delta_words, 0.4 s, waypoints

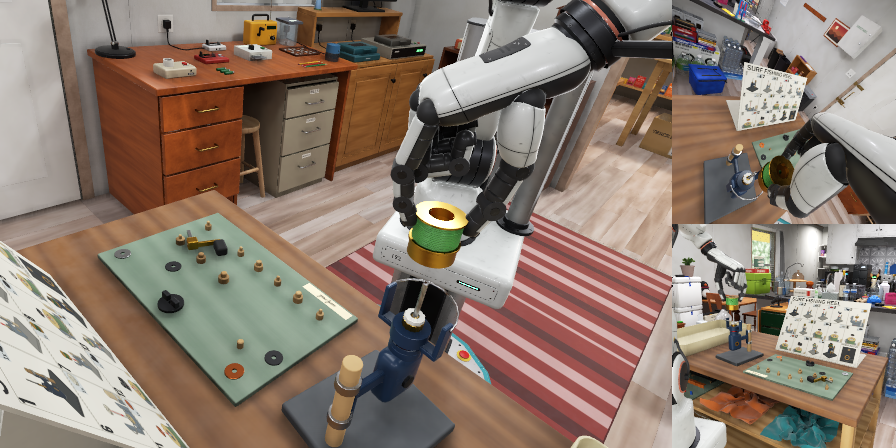R 146 231 411, 0 100 -1, -100 1 10, 26, tips 21 34 176, 21 98 178, 9 64 89, -14 61 79, -31 59 72. Base. Camera 520, 8 53 84, 99 -15 0

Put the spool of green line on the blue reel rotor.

R left 3 down 22 near 28 tipaway 1 tipleft 1 close 15t501509498i501489498m500499501r500500500l501500501 B500500500
